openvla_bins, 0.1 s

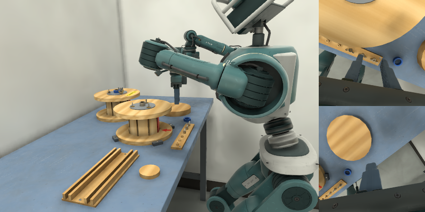R 179 -187 1356, 4 96 28, 73 -22 65, 0. L 82 -26 1087, 3 96 28, 12 -28 95, 39. Base. Camera 424, -5 -96 -28

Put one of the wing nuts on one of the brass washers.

128 128 128 128 128 128 0 138 142 134 130 137 132 90 128 128 128
